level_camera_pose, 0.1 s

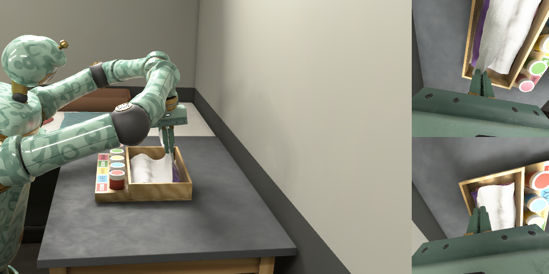R -79 446 1322, 12 99 2, -98 12 -18, 3. L -114 448 1516, 11 99 2, -98 11 -18, 3. Base. Camera 585, 2 29 96, 100 -6 0
R480612581512599502402512482003 L472612629511599502402511482003 B500500500

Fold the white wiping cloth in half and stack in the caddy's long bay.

R477614580510599502402510482001 L468615628510600501402510482005
